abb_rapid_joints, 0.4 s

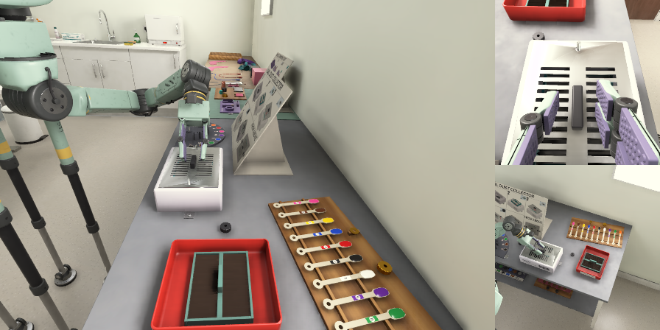R joints -77 73 70 121 68 79 36, 642 -24 103, 13 -70 -70, -98 -18 0, 40. Torso joints 597. Base. Camera 828 -601 415, -5 86 -50, 99 9 5
MoveAbsJ [-76.5,73.0,69.8,120.8,67.5,79.1,35.8], vmax, fine, tool0;
g_MoveTo 39.7;
Set_torso [597.1];
Set_base [0.0,0.0,0.0];

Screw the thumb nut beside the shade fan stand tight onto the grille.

MoveAbsJ [-81.3,81.5,67.4,124.0,68.2,75.2,8.9], vmax, fine, tool0;
Set_base [0.0,-0.1,0.0];
